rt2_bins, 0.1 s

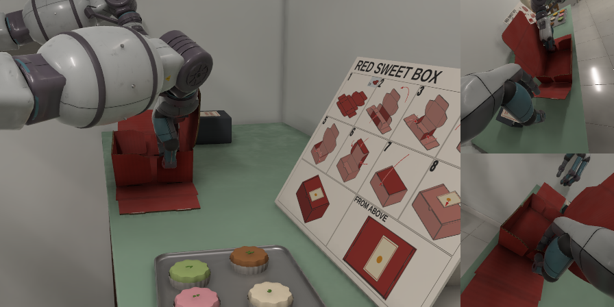R 738 54 37, 0 0 -100, 6 100 0, 0, tips 24 46 133, 28 64 135, 9 56 79. L 715 420 160, -4 4 -100, -51 86 5, 45, tips 22 -25 153, 30 -91 155, 6 -92 154. Base. Camera 616 -917 318, 25 94 -25, 97 -25 0

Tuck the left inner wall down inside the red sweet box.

0 128 128 128 128 128 128 255 128 128 128 128 128 128 128 128 128 127 133 119 131 130 129 158 128 128 128 128 128 128 128 128 128 128 128 128
